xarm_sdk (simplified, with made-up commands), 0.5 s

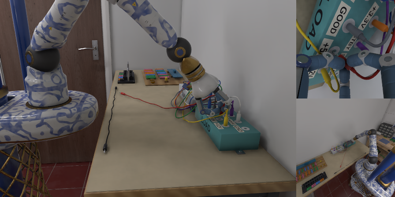R 663 -157 935, 61 0 -79, 79 0 61, 8, tips 0 -10 129, 12 4 132, -12 5 132. Base. Camera 361 -862 1215, 8 95 -31, 100 -8 0
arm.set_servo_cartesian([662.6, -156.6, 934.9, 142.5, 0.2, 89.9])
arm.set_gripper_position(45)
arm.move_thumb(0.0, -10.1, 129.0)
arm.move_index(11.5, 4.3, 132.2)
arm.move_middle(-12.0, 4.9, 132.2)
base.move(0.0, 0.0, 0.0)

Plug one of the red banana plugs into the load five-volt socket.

arm.set_servo_cartesian([656.4, -157.3, 932.7, 152.6, 0.2, 90.1])
arm.set_gripper_position(0)
arm.move_thumb(0.0, -9.0, 128.7)
arm.move_index(3.3, 1.8, 127.0)
arm.move_middle(-3.0, 1.9, 127.2)
base.move(-0.1, 0.0, 0.0)
